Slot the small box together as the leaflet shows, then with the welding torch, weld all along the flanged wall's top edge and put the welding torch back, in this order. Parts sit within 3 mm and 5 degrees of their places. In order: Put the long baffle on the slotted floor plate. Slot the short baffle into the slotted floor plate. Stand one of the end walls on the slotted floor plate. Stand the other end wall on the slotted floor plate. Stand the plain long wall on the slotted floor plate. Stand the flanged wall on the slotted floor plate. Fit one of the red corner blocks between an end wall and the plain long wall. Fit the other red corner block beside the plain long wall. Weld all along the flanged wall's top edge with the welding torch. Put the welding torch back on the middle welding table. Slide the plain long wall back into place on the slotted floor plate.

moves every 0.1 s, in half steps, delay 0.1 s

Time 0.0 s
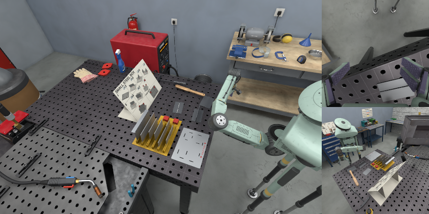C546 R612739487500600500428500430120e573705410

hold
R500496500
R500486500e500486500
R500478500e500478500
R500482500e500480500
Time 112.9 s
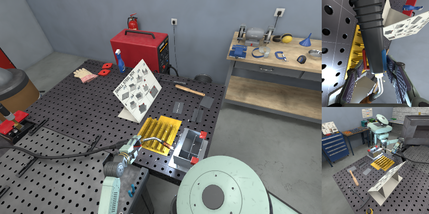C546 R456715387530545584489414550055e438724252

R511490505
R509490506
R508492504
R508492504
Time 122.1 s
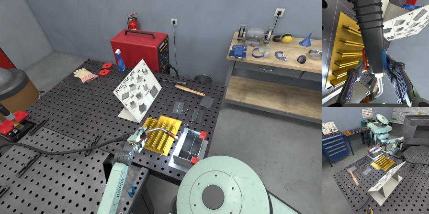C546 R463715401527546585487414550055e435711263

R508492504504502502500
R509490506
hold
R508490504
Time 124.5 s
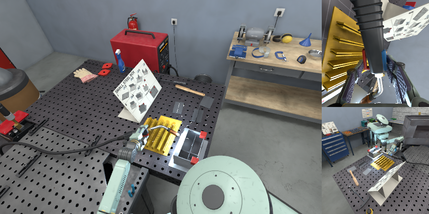C546 R465715405524546586485414550055e435705265

hold
R508490504
hold
R511490505502504503500
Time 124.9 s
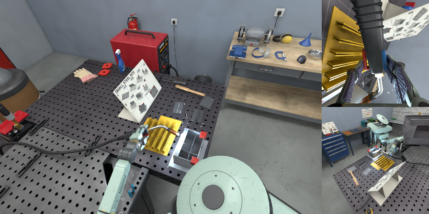C546 R465715405524545586485414549055e435705265

R511490505
hold
R510490503
R510490503
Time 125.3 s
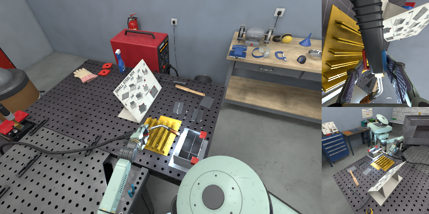C546 R466715406524545586485414549055e435704266

R511490505
R509490506
R508490504501502502500
hold
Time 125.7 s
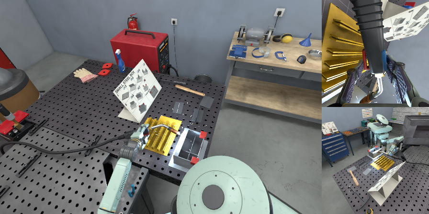C546 R466714407524545586485414549055e435703267

R508490501504504502500
hold
R506492501
hold
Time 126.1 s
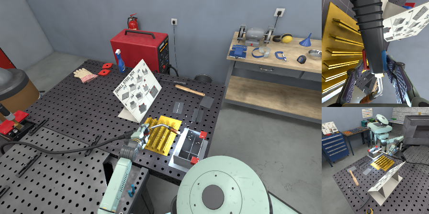C546 R466714407523545586485414549055e436703267

R507490503
hold
R508490504
hold
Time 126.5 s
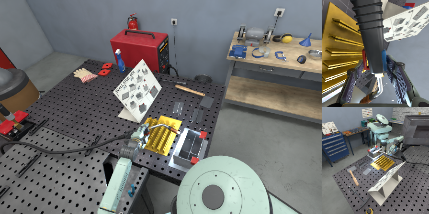C546 R466714407523545586485414549055e436702267

R508492504
R508492504502502503500
R509490506
hold
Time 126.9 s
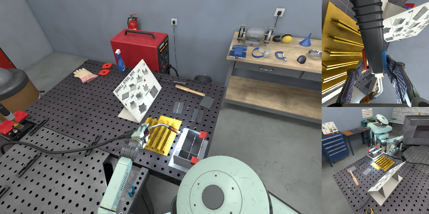C546 R467715408522545586485414549055e436701267

R510490503
R510490503
hold
hold
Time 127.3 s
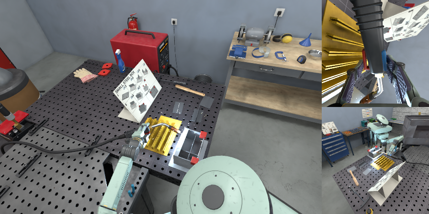C546 R467714408522545586485414549055e436700268

hold
R507490503
R508490504
R509490506
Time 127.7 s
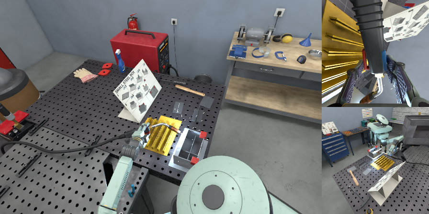C546 R467714409522545586485414549055e436700268

R511488505
R511488505
R509488506
R509490506
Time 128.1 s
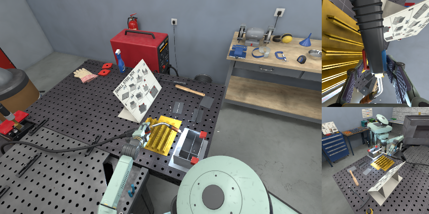C546 R468714410523545586485414549055e436699269

R508490504
R510490503
R508490504
hold
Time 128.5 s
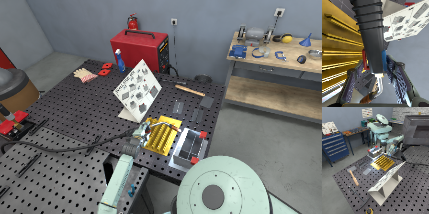C546 R468714411523545586485414549055e436699270

hold
hold
R508490501
R510490503
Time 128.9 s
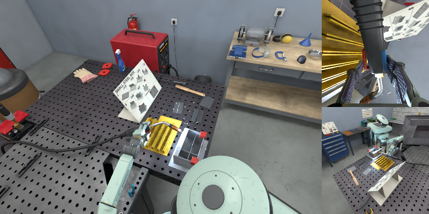C546 R468714411523545586485414549055e436699270

R511490505
R511490505
R509490506
R509490506
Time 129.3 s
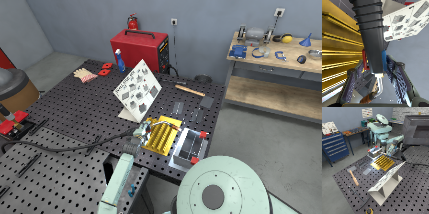C546 R469714412523545586485414549055e436698271

R511490505
R511490505
R509490506
R508490504
